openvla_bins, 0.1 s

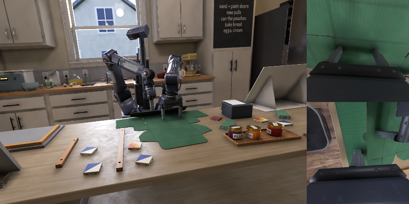R -6 50 1012, 12 99 -2, 19 -4 -98, 0. L 107 87 958, 3 94 34, -97 11 -20, 90. Base. Camera 1142, -6 -97 -22

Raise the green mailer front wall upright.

128 128 128 128 128 128 1 128 128 128 128 128 128 209 128 128 128
